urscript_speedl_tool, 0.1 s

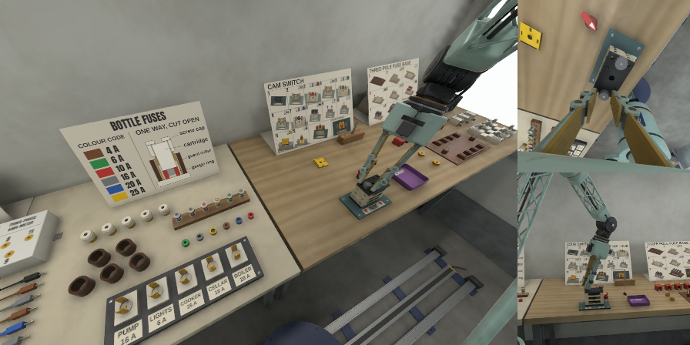R 374 472 415, -27 94 -22, 66 1 -75, 34. Base. Camera 602, 0 72 69, 100 0 0

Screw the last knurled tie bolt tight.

speedl(in_tool([-0.009, -0.012, 0.002, -0.34, 0.46, -1.40]), a=5)
rq_move(206)
set_base([0.000, 0.000, 0.00])
